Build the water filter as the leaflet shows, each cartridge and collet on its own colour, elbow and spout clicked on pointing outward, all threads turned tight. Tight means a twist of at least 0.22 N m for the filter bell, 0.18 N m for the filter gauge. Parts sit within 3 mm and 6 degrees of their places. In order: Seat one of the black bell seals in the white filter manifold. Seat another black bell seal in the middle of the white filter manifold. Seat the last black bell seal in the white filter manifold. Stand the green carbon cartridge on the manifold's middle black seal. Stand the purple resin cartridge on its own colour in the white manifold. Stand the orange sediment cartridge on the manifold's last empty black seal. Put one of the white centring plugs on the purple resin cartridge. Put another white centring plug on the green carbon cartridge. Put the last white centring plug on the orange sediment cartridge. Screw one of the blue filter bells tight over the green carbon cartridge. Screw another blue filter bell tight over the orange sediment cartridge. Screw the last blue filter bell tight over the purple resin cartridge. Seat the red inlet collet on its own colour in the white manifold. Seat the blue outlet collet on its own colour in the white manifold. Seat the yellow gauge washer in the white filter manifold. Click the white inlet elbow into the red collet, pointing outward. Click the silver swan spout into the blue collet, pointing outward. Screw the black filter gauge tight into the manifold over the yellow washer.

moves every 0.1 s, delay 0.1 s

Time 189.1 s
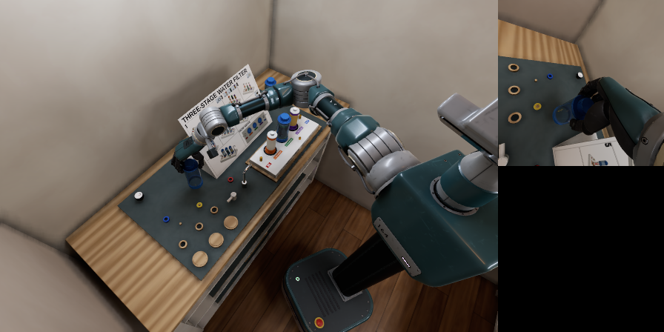C556 R449694379500600500403500476050t515516624i522580625m504582626r487575622l472588610e549641418

R551480522500479500500
R551480527500477500500
R549480528501477500500
R548481529501478499500t500522495m501491498e529509498
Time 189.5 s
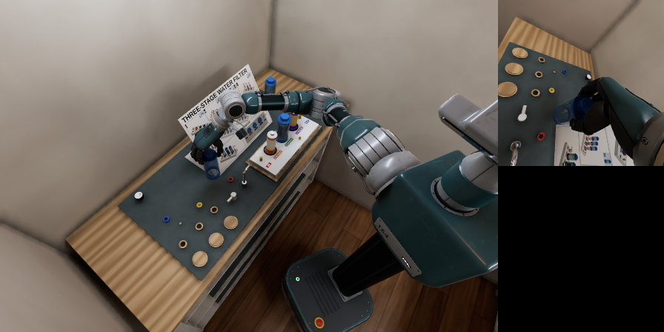C556 R468687387499600500413499451050t515516624i522580625m504582626r487575622l472588610e567655418

R548480529500478499500e525504499
R548480529500478499500e521502499
R547480529500477499500e517499500
R547481529500477499500
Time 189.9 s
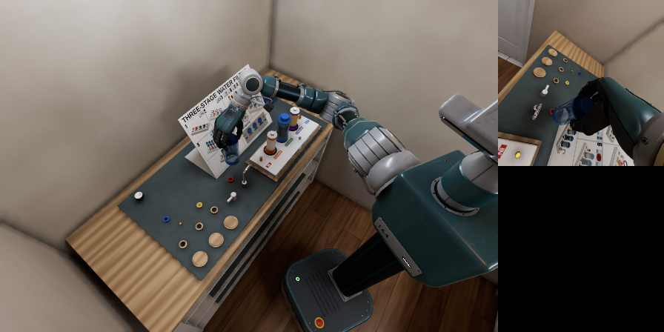C556 R487680399499600500431500427050t514516624i522580625m504582626r487575622l472588610e578659417

R547481529500478499500
R547481529500478499500e514488504
R546480529501478499500e513485505
R546480528501478499500e510485505
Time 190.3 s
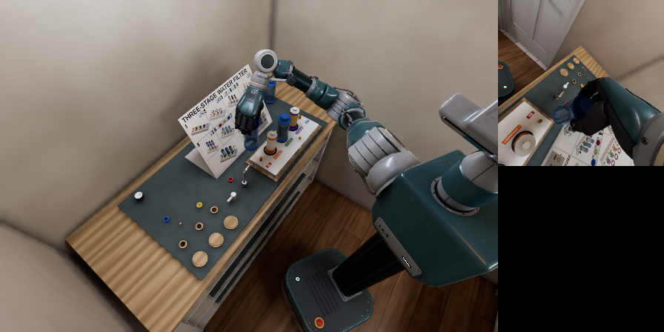C556 R506672412499600500456500410050t514516624i522580625m504582626r487575622l472588610e585658417

R542484526500480499500e513480506
R536489522500482499500e519468508
R524497515500488499500e516472506
R512506506500494499500
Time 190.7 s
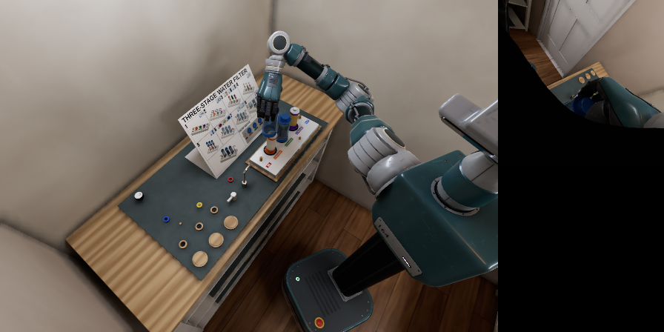C556 R523666423499600500483500401050t514516624i522580625m504582626r487575622l472588610e592650419

R502509501
hold
hold
hold
